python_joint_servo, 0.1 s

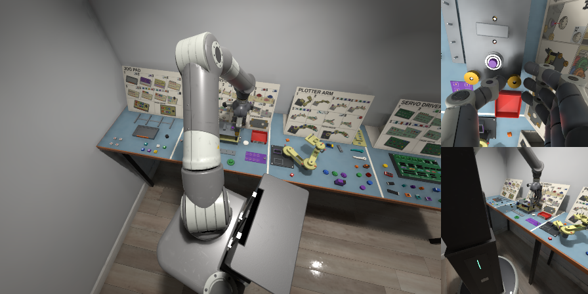R joints 58 46 -29 96 17 51 -42, 172 -579 117, 1 -3 -100, 30 -95 3, 30, tips 0 -27 176, 30 24 178, 0 26 179, -30 25 178. Torso joints 866. Base. Head -64 56. Camera -30 92 874, 25 -50 -83, -90 -44 0
arm.servo_j([1.013, 0.807, -0.501, 1.676, 0.297, 0.889, -0.729])
arm.gripper.move(0.030)
arm.move_thumb(0.000, -0.027, 0.176)
arm.move_index(0.030, 0.024, 0.178)
arm.move_middle(0.000, 0.026, 0.179)
arm.move_ring(-0.030, 0.025, 0.178)
torso.move(0.866)
base.move(0.000, 0.000, 0.000)
head.move(-1.117, 0.976)

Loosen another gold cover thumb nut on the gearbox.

arm.servo_j([0.928, 0.845, -0.615, 1.672, 0.386, 0.930, -0.381])
arm.move_thumb(0.000, -0.028, 0.176)
arm.move_middle(0.000, 0.026, 0.178)
